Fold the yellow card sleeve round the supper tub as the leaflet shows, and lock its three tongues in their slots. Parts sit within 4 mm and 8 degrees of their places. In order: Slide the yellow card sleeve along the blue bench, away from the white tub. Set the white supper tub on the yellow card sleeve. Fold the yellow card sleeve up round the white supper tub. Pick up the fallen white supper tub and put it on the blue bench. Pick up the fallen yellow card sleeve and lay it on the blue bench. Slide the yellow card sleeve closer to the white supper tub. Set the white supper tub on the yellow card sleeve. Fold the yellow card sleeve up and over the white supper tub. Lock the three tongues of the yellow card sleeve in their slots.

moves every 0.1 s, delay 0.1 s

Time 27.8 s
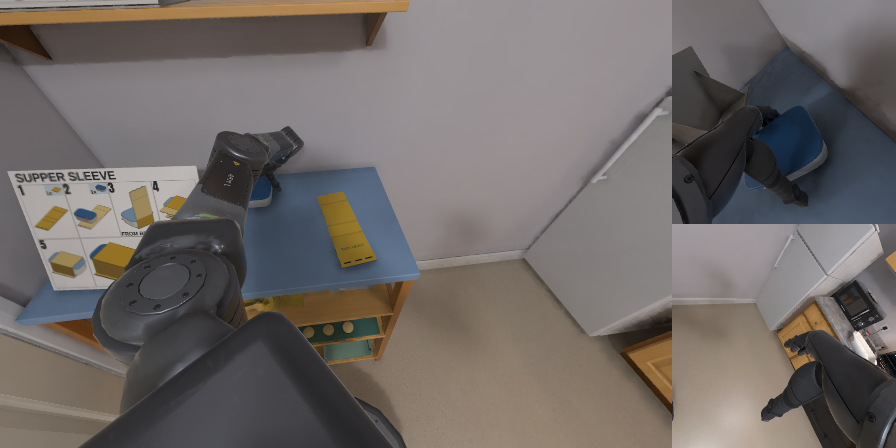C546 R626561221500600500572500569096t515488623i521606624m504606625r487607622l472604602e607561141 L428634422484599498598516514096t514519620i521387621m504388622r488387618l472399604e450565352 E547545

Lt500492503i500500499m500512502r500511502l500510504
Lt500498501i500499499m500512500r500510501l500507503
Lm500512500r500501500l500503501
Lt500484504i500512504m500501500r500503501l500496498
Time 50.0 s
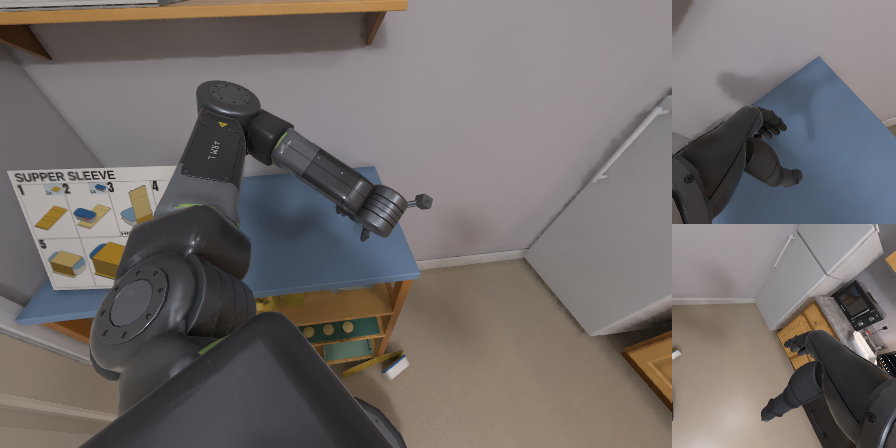C546 R626561221500600500572500569096t515488623i521606624m504606625r487607622l472604602e607561142 L513616359495598519526520406068t515494625i521412625m504411625r487411622l472409609e454545352 E547545

hold
L499500500500500500500
hold
hold
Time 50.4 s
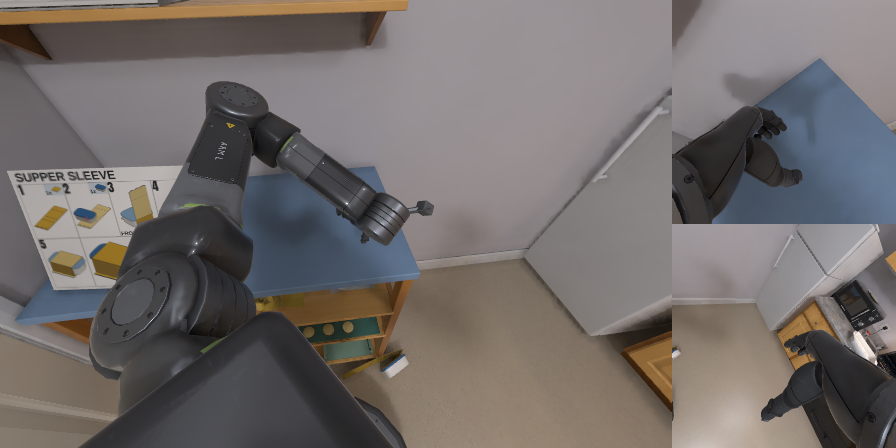C546 R626561221500600500572500569096t515488623i521606624m504606625r487607622l472604602e607561142 L513617358494598521526522406068t515494625i521412625m504411625r487411622l472409609e456545353 E547545

hold
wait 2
B501498501
B504494504
B508487508
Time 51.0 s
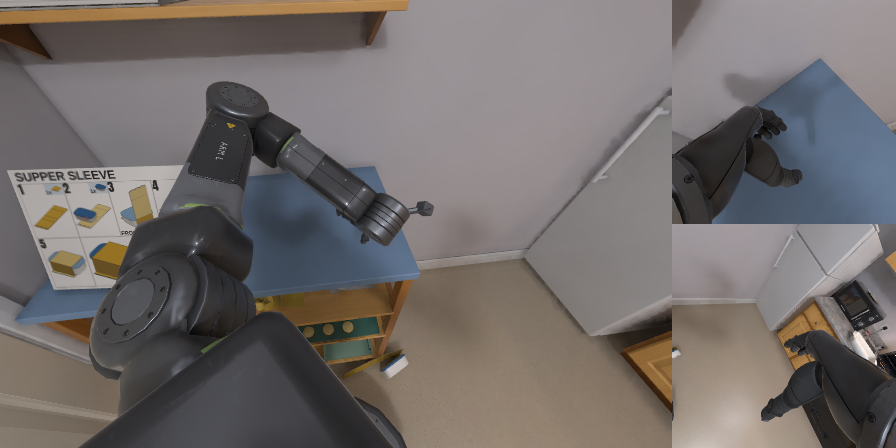C546 R626561221500600500572500569096t515488623i521606624m504606625r487607622l472604602e608561142 L513617358494598521526522406068t515494625i521412625m504411625r487411622l472409609e457545353 E547545

L502499500 B513479512
B517472516
B521466520
B525461523
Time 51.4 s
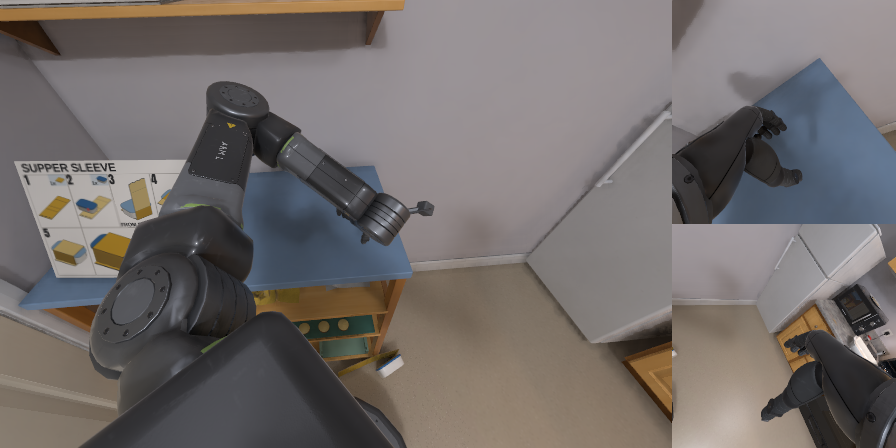C546 R627561220500600500572500569096t515488623i521606624m504606625r487607622l472604602e606561141 L513617358494598521526522406068t515494625i521412625m504411625r487411622l472409609e456545353 E547545

B528456526
R501500501 B531451530
B534447532
B536443534
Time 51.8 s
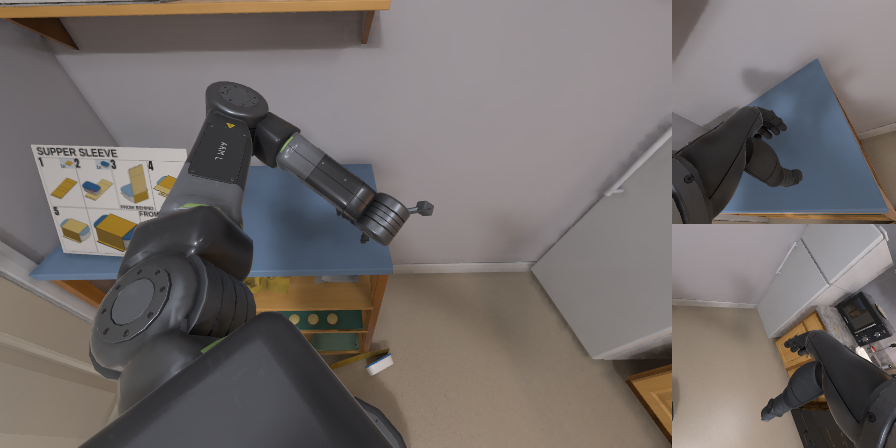C546 R626561221500600500572500569096t515488623i521606624m504606625r487607622l472604602e604561141 L513617358494598521526522406068t515494625i521412625m504411625r487411622l472409609e455545354 E547545

B538441535
B539441536
B540439536
B539440536
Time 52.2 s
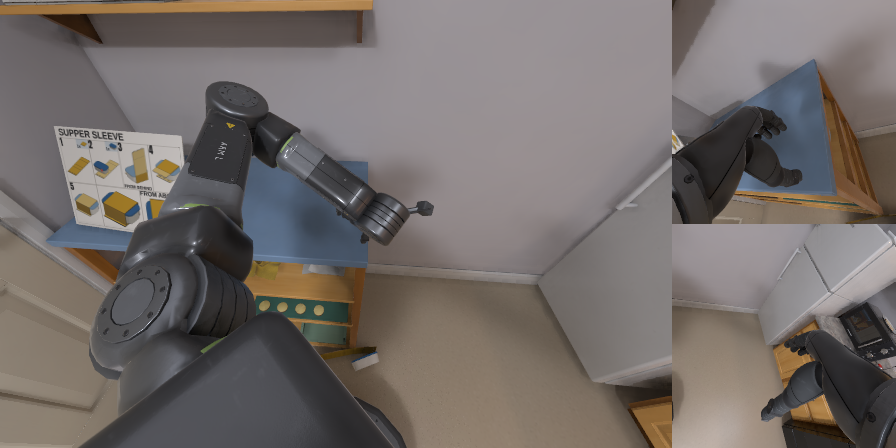C546 R626561221500600500572500569096t515488623i521606624m504606625r487607622l472604602e603561142 L513617358494597522526522406068t515494625i521412625m504411625r487411622l472409609e454545355 E547545

B538440536
B537442535
B536444533
B533448531
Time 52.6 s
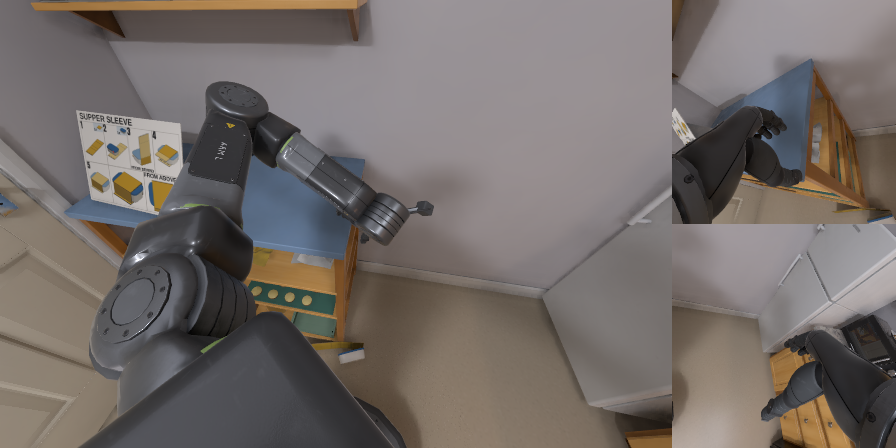C546 R626561221500600500572500569096t515488623i521606624m504606625r487607622l472604602e603561142 L513617358494597522526522406068t515494625i521412625m504411625r487411622l472409609e454545355 E547545

B530452529
B527458526
B524462522
B520468519
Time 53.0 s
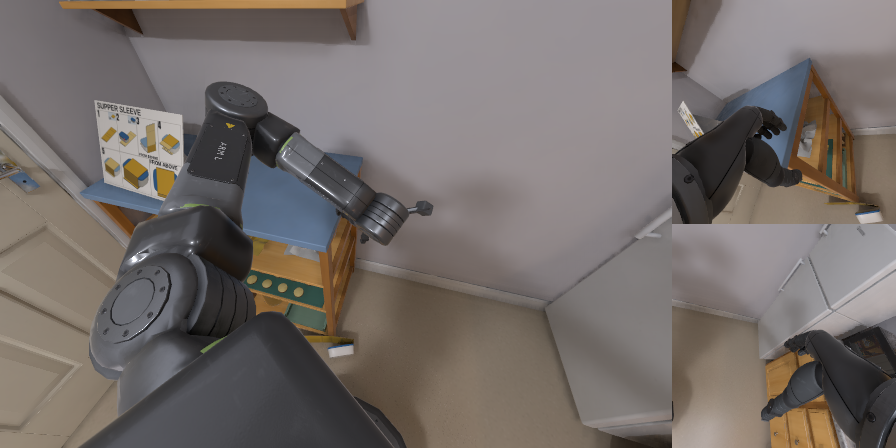C546 R626561221500600500572500569096t515488623i521606624m504606625r487607622l472604602e607561142 L512617358494597521526522406068t515494625i521412625m504411625r487411622l472409609e455545353 E547545

B516474515
B512481511
B507488507
hold
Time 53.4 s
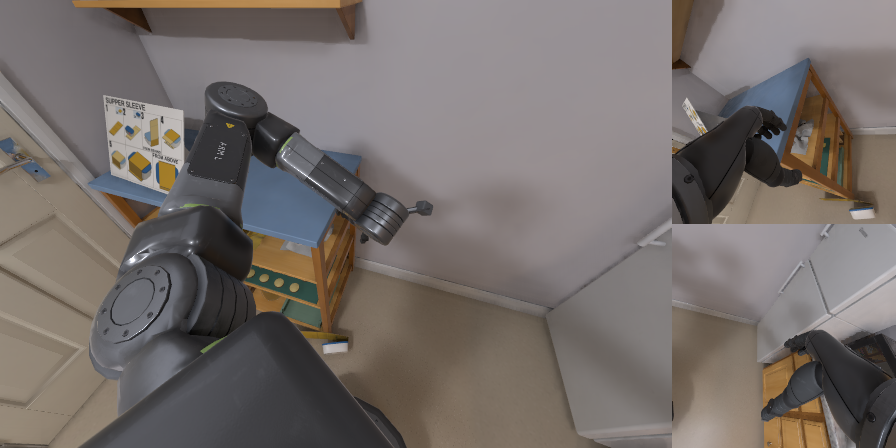C546 R626562221500600500572500569096t515488623i521606624m504606625r487607622l472604602e605561142 L512617358494597521526522406068t515494625i521412625m504411625r487411622l472409609e454545353 E547545

hold
hold
hold
hold
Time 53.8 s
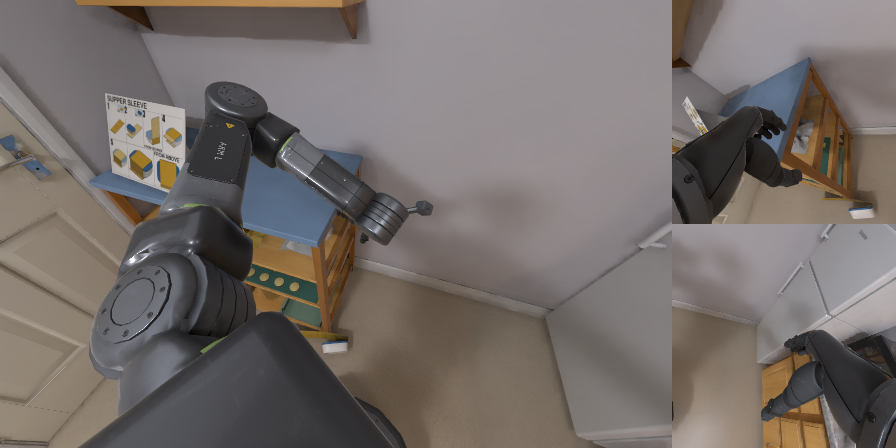C546 R626561221500600500572500569096t515488623i521606624m504606625r487607622l472604602e608561142 L513617358494598521526522406068t515494625i521412625m504411625r487411622l472409609e456545353 E547545

hold
hold
hold
hold
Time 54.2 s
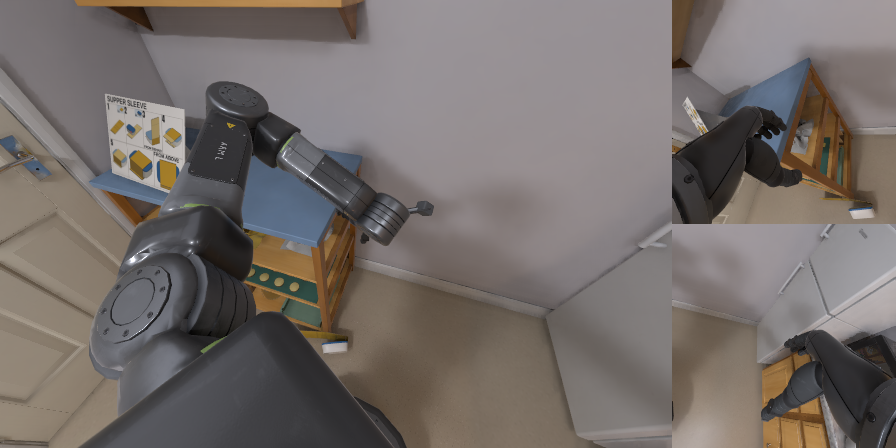C546 R626561221500600500572500569096t515488623i521606624m504606625r487607622l472604602e607561142 L513617358494598521526522406068t515494625i521412625m504411625r487411622l472409609e456545353 E547545

hold
L502502498499500499500
L507509494495498496500
L515519486490496491500
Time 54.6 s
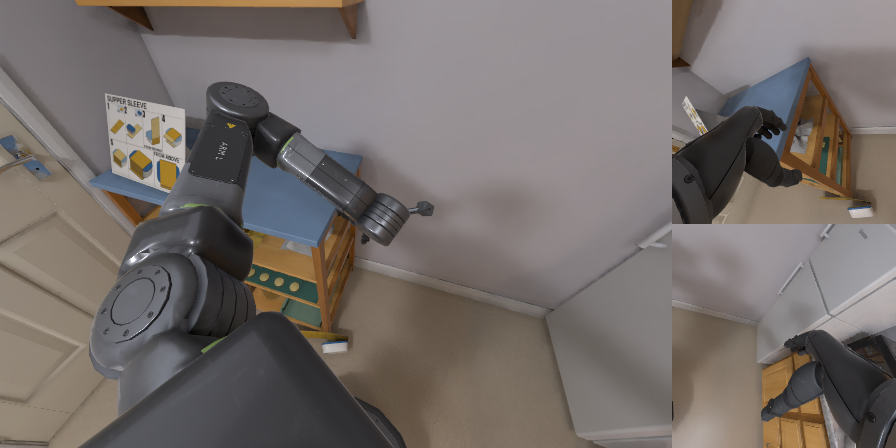C546 R626561221500600500572500569096t515488623i521606624m504606625r487607622l472604602e607561142 L513617357495598520527521406068t515494625i521412625m504411625r487411622l472409609e456545353 E547545

L523529477484493486500
L531536467478490481500
L538540457472485478500
L544540446466479475500
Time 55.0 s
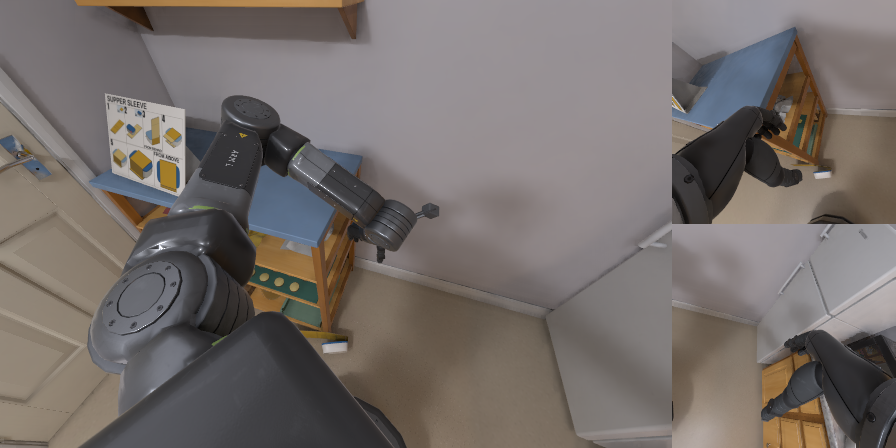C546 R626561221500600500572500569096t515488623i521606624m504606625r487607622l472604602e607561142 L522627349510599502536499407068t515494625i521412625m504411625r487411622l472409609e460551354 E547545

L548537438461474475500
L551530434458468476500
L554522432454463478500
L554511437452459481500
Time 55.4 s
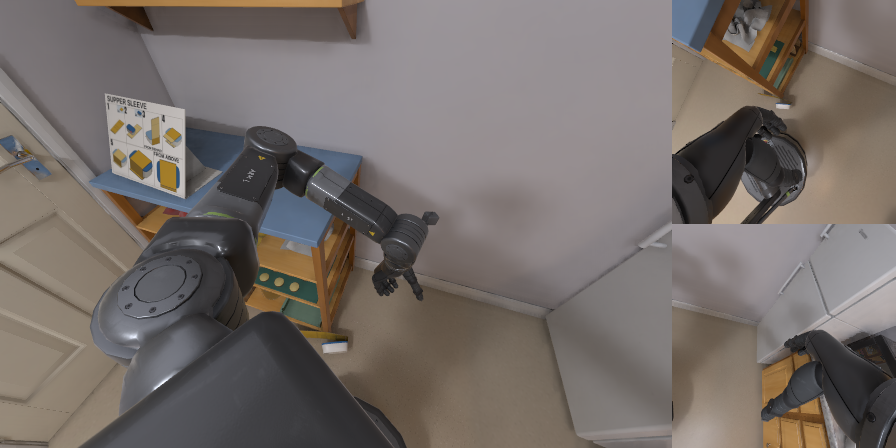C546 R626561221500600500572500569096t515488623i521606624m504606625r487607622l472604602e607561142 L542641325546582467554444437068t515494625i521412625m504411625r487411622l472409609e466564354 E547545

L551502446451457485500
L548496456452457489500
L544493468455460492500
L537492480460465494500
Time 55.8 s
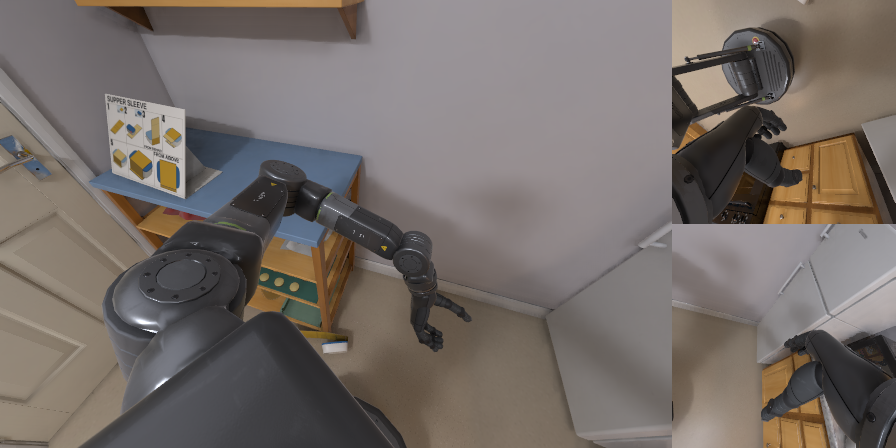C546 R626561221500600500572500569096t515488623i521606624m504606625r487607622l472604602e607561142 L566642302585541466550417525068t515494625i521412625m504411625r487411622l472409609e469579351 E547545

L530492490465470496500
L522493496472476498500
L515495499480483499500
L507498500490491499500
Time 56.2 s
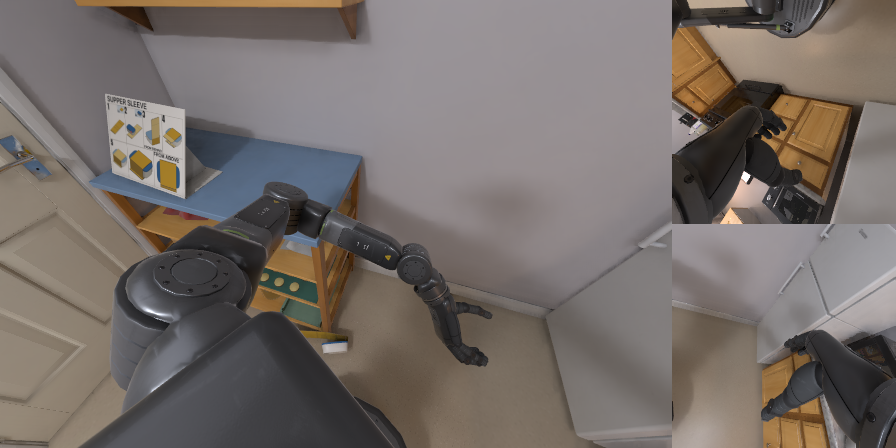C546 R626561221500600500572500569096t515488623i521606624m504606625r487607622l472604602e607561142 L577639298595527487528437573068t515494625i521412625m504411625r487411622l472409609e469590347 E547545

L502499500496497499500
hold
L499499501500500500500
hold
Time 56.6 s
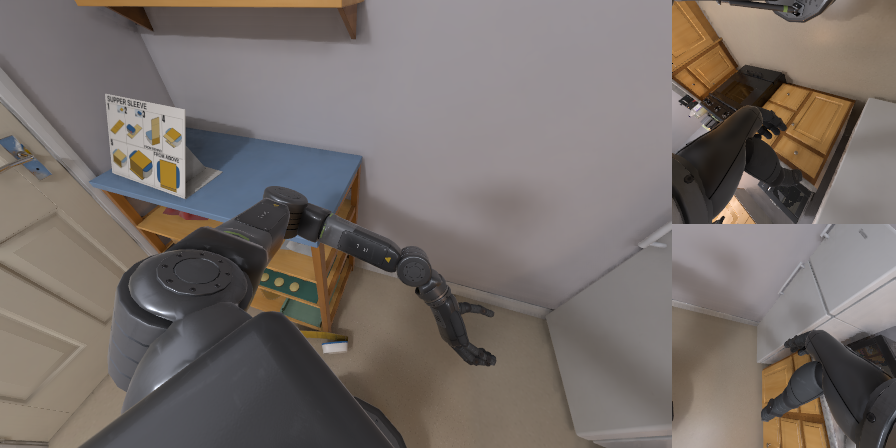C546 R626561221500600500572500569096t515488623i521606624m504606625r487607622l472604602e607561142 L579639298596525490523442578068t515494625i521412625m504411625r487411622l472409609e468592346 E547545

hold
L501499500499499500500
L504498501494495500500
L509497502487490499500
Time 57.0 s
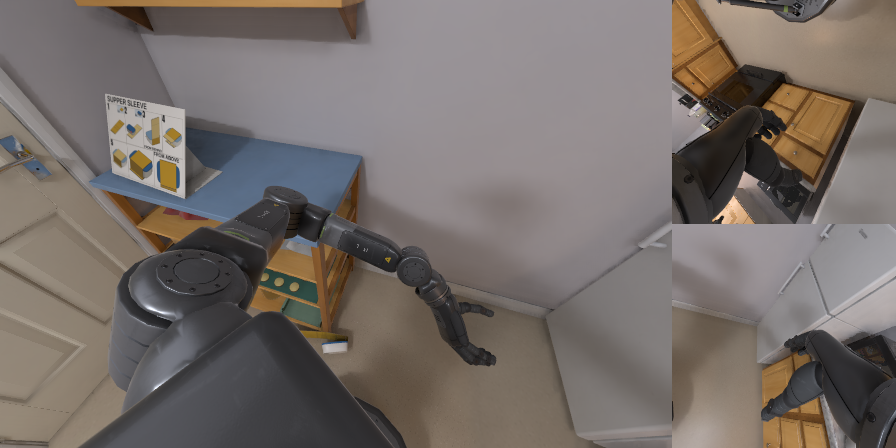C546 R626561221500600500572500569096t515488623i521606624m504606625r487607622l472604602e607561142 L579639298596525491523442579068t515494625i521412625m504411625r487411622l472409609e469592346 E547545

L514496504480483499500
L518497507473477500500
L521497514465470500500
L521502523458465501500
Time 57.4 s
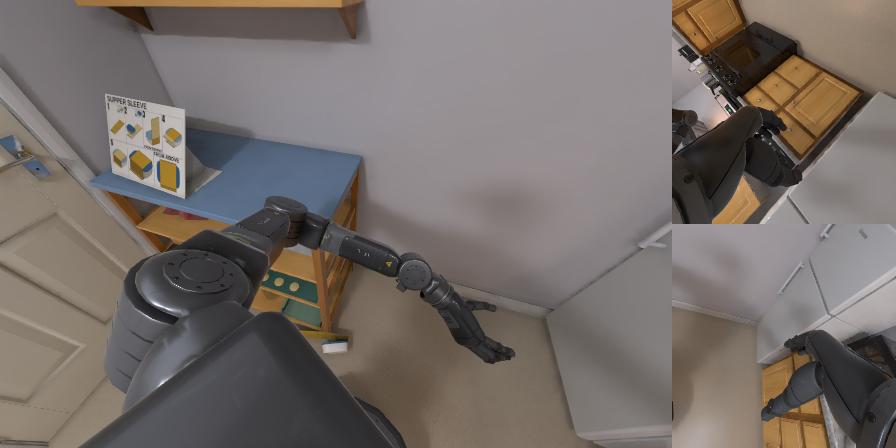C546 R626561221500600500572500569096t515488623i521606624m504606625r487607622l472604602e607561142 L584637300597524504506462593068t515494625i521412625m504411625r487411622l472409609e468597343 E547545

L517508532452460501500
L511517544447455501500
L500529554445450500500e484538467
L486543561444447500500e482536465
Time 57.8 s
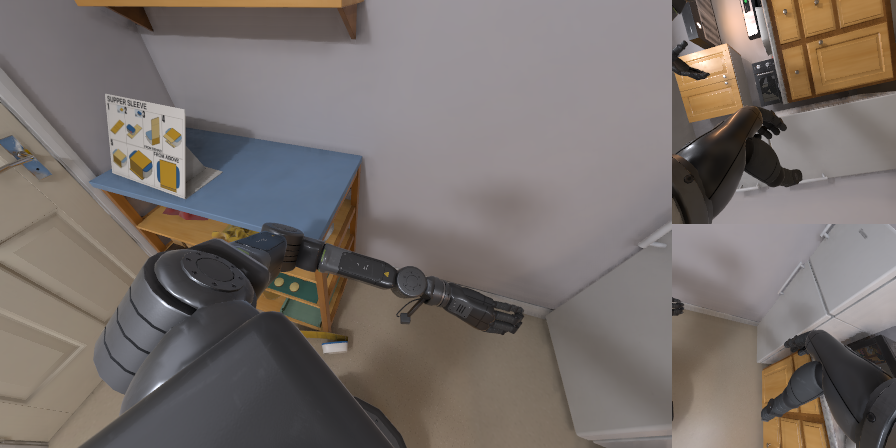C546 R626561221500600500572500569096t515488623i521606624m504606625r487607622l472604602e607561142 L591641313586538534456522587068t515494625i521412625m504411625r487411622l472409609e466609335 E547545

L469557564443443499500e480533462
L450571561445440499500e478531459
L431582555449438499500e477528458
L416587542456438500500e477524458
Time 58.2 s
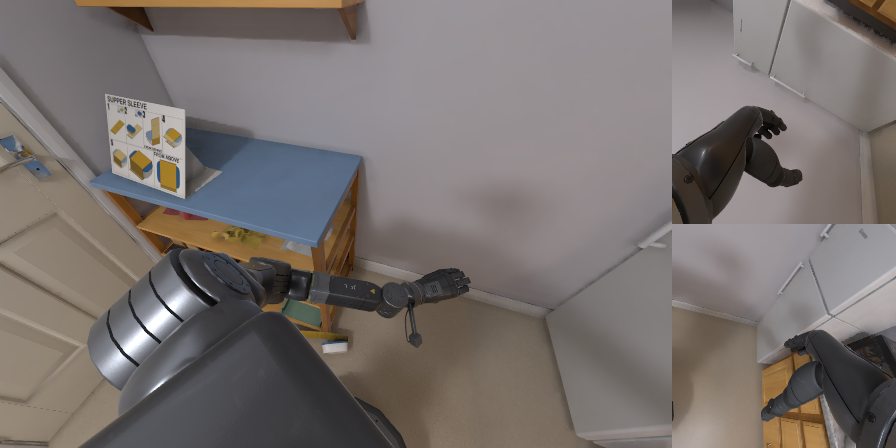C546 R626561221500600500572500569096t515488623i521606624m504606625r487607622l472604602e607561142 L576667340550574545421560489068t515494625i521412625m504411625r487411622l472409609e459621321 E547545

L404587528462440501500e477520459
L397582513468442503500e477516460
L397571501475447505500e479512464
L404559491481453506500e482508469
